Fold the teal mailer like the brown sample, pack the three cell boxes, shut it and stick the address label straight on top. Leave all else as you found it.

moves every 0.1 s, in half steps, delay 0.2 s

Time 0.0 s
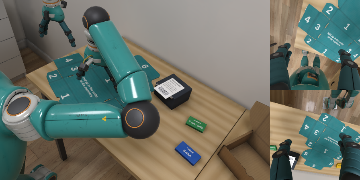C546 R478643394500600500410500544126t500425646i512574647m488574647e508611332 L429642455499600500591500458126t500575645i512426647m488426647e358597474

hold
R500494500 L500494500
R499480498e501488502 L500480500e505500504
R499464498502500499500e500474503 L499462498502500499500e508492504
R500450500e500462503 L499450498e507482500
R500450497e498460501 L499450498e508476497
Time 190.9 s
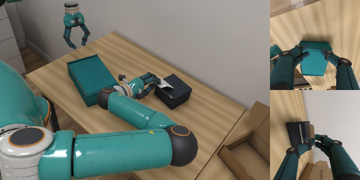C546 R526657414571524566518403516000t500493645i512505646m488505647e531620320 L445661475509598485586500551030t500524645i512477647m488477647e365611479

R453486564502448499500e501476489
R452488562500448500500e501482492
R452484562500448500500e500482497
R451488561500448500500t500517491i500484492m500482491e499484506
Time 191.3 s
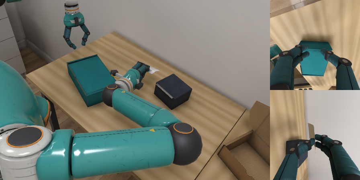C546 R515653427543524587511403521000t500493645i512505646m488505647e532615318 L445661475509598485586500551030t500524645i512477647m488477647e365611479

R449488555500450500500
R445494540500454500500
R443500524500458500500
R439506506500462500500
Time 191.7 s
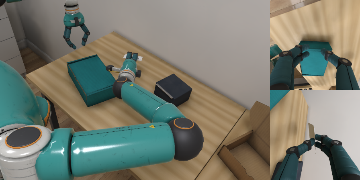C546 R503651439509524597502403524000t500493645i512505646m488505647e532611319 L445661475509598485586500551030t500524645i512477647m488477647e365611479

R435510494500464500500
R432512487500466500500
R432512484500468500500
R432512484500470500500
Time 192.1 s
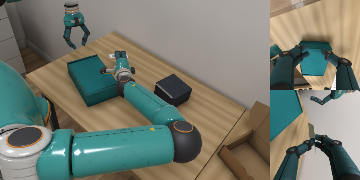C546 R487653439479524595495403524000t500493645i512505646m488505647e532615319 L445661475509598485586500551030t500524645i512477647m488477647e365611479

R432514484500468500500
R431514485500468500500
R437512488500470500500
R461506492500482500500
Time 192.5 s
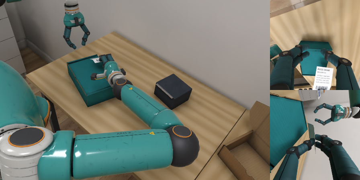C546 R472656435458524587490403522000t500493645i512505646m488505647e531620320 L445661475509598485586500551030t500524645i512477647m488477647e365611479

hold
R499502498500498500500
hold
hold
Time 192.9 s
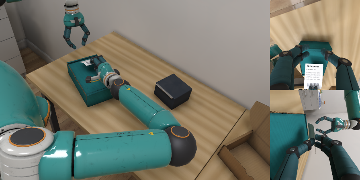C546 R467656433451524584488403521000t500493645i512505646m488505647e531622321 L444661475509598485586500551030t500524645i512477647m488477647e365611479

R500516503 L509502483
R498532504 L519504465
R497536502 L524506459
R497528502499498498500 L522506460
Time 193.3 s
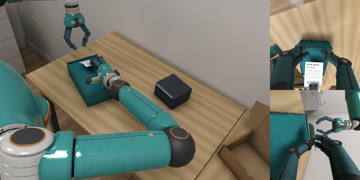C546 R467659434450524583488403521000t500493645i512505646m488505647e531623321 L446662472509598485586500551030t500524645i512477647m488477647e366612479

R499524498492498496500 L523506457500502500500
R502520496487500493500 L522506460
R504518495485502491500 L522506460
R504516495485500491500 L522506463500500500500
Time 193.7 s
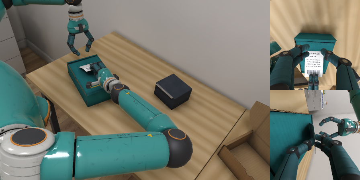C546 R466665434450528582486404524000t500493645i512505646m488505647e530626322 L451663463509598485587500550030t500524645i512477647m488477647e371614480

R502510496489500496500t500516491i500484491m500481490 L514502476
hold
R500502500499500498500
hold
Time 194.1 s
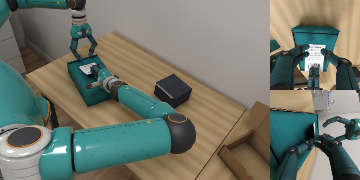C546 R467668433452537580482407532000t500493645i512505646m488505647e530616326 L455664457509599485587500550030t500524645i512477647m488477647e377617480

hold
R500498500t500513494i500488494m500486493 L506512488
Rt500504498i500496498m500495498 L513524475
R500496500t500499500i500501500m500501500 L517530469
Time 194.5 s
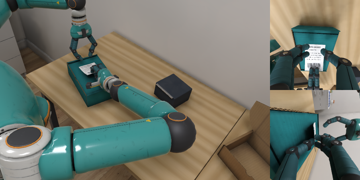C546 R467668433452538580481407532000t500493645i512505646m488504647e530616327 L455664457509599485587500550030t500524645i512477647m488477647e377617480

R500496500t500498500i500502500m500502500 L515528473
R500496500t500497500i500503500m500503500 L511526481
R500498500t500496500i500504500m500504500 L505524491
R500496500t500491500i500508500m500510500 L504522495
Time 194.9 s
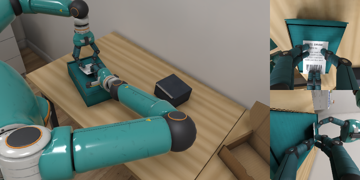C546 R467667433452538580481407532000t500491645i512506646m488506647e530615327 L458670451508599485587500550030t500524645i512477647m488477647e381620480

Rt500490500i500508500 L502520499
Rt500491500m500506500 L502518499
hold
L500518500i500498501
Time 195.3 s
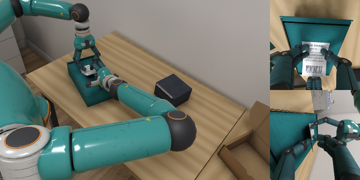C546 R467666433453538580481407532016t500481645i512514646m488515647e530614327 L458672450509599486587499550029t500524645i512477645m488477647e382622480

Lt500497500i500501501m500503500
Rt500500501 Lt500494498i500504500m500506498
Rt500501501 L499518498t500492498i500505500m500506498
Rt500502501 Lt500494499
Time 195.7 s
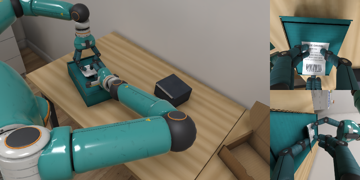C546 R467667433452538580481407532021t500477645i512516646m488516647e530614327 L459672450509599486587499550028t500523645i512476645m488479646e382622480

Rt500503500 Lt500498500m500501500
R503500498 Lt500502501i500502502m500498501
R505500494t500502500 Lt500503501i500501502m500497501
R505500491 Lt500504501m500497501
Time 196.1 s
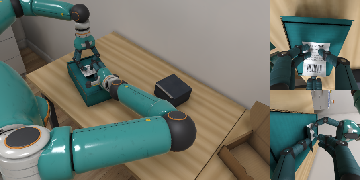C546 R467666433452538580481407532019t500480646i512516646m488516647e530614327 L458673450508599486587500550019t500517643i512478644m488483645e382622480

R505500491t500503499 Lt500504502i500500502m500497501
R507498490 Lt500505502
R509498488t500504498 Li500498502
R510498487t500504498 Lm500499500
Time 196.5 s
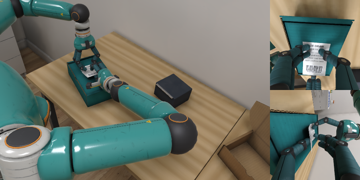C546 R467667431452537580481407532020t500479647i512516646m488516647e531614325 L458673450508599485587500550021t500518643i512479644m488480646e382622480

R510500490t500504498 Lm500499500
R508500491t500504498 Lt500505502
R508498491 Lm500499500
R509498488
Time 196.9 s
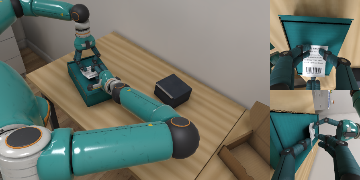C546 R469667429452537580481407532019t500480646i512516646m488516647e531615322 L459673450509598486587499550022t500519644i512481644m488478646e382622480

R509498488t500501501
R507500492t500499501
R505502494
hold
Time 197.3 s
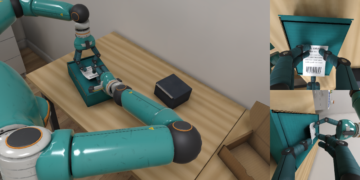C546 R470666426452537580481407532015t500483645i512516646m488516647e532614319 L459673450510599486587499550022t500519644i512481644m488478646e382622480

hold
hold
R501500502
hold
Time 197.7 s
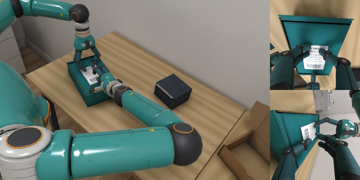C546 R471666425452537580481407532016t500483645i512516646m488516647e532614318 L459673450510599486587499550022t500519644i512481644m488478646e382622480

R502500503
hold
hold
hold
R512486470t500491500i500509500m500509500 L502512496
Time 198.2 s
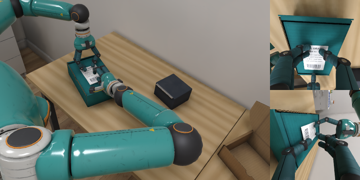C546 R471666426452537580481407532016t500483645i512516646m488516647e532614318 L459673450510599486587499550022t500519644i512481644m488478646e382622480

R523472442t500483500i500517500m500517500 L504510489
R528466428t500477500i500524500m500523500 L510510480
R527466426t500474500i500526500m500527500 L512510473
R528466428t500475500i500527500m500528500 L513510475e520502497
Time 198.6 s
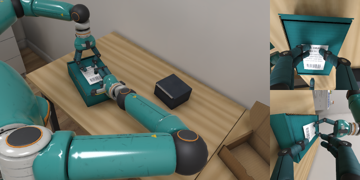C546 R474662418453537580481407532039t500471646i512527646m488527647e533611311 L459672449509599486586499550023t500520644i512481644m488478646e383623480

R528466428t500474500i500528500m500524500 L513510475
R526468429t500476500i500525500m500525499e479482407 L513510475
R524470433t500482499 L512512473
R515482458t500492500i500508500m500510499 L512512473
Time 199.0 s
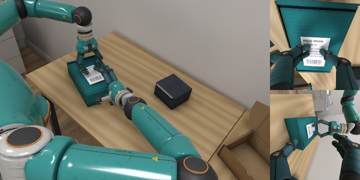C546 R480655402453537580481407532105t500438646i512561647m488559648e531605292 L462672444509599486586499550025t500521644i512480645m488478646e387623479

R506494485t500496500i500503500 L512512473i500497502
Rt500499500m500501500 L513512475
L514512472
L515512471
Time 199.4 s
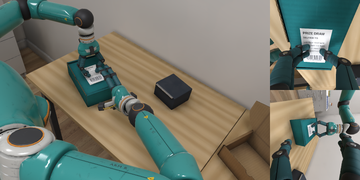C546 R483651395452537580481407532126t500425646i512574647m488574647e528603280 L465672440509599486586499550025t500521644i512479645m488478646e391624478

L514512472
L513512475
L512508476
L504488489
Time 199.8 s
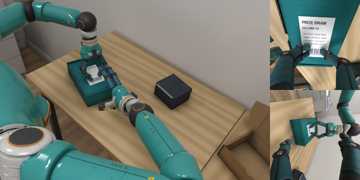C546 R483651395452537580481407532126t500425646i512574647m488574647e528603280 L468672435509599486586499550026t500522645i512480645m488478646e396625477

L496464505
L485450529t500501500m500499500
L469456549
L461464568
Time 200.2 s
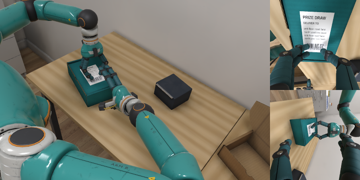C546 R483651395452537580481407532126t500425646i512574647m488574647e528603280 L468667434509599485587500550029t500523645i512477647m488478646e399624477

L457470579
L455474583
L452474582
L454474581
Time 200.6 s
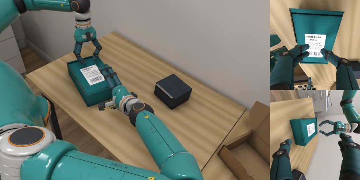C546 R483651395452537580481407532126t500425646i512574647m488574647e528603280 L459660449509598485587500550030t500524645i512477647m488477646e387617480

L454474581
L454474581
L459474577
L474486548
